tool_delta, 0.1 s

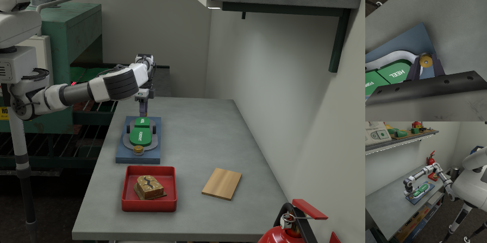R -136 561 1437, -1 100 0, 17 0 99, 29. Base. Camera 607, 2 38 93, 100 -5 0

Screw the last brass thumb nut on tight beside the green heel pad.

R500500500500500501486 B500500500
